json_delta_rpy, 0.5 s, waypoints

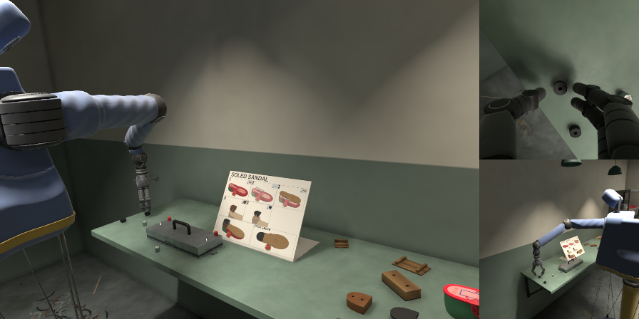R 765 325 54, -1 -1 -100, -62 -79 1, 47, tips 0 -36 177, 15 34 178, -15 34 178. Base. Camera -291 -1168 620, 77 61 -20, 60 -79 -8

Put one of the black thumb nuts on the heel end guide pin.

{"arm": {"position": {"x": 0.0, "y": -0.2, "z": -1.5}, "rotation": {"roll": 0.0, "pitch": -0.2, "yaw": 0.0}, "thumb": {"thumb_x": 0.0, "thumb_y": -0.6, "thumb_z": 0.2}, "index": {"index_x": 0.0, "index_y": 0.3, "index_z": -0.1}, "middle": {"middle_x": 0.0, "middle_y": -0.1, "middle_z": -0.3}}, "base": {"forward": 0.0, "left": -0.4, "turn_left": 0.0}}
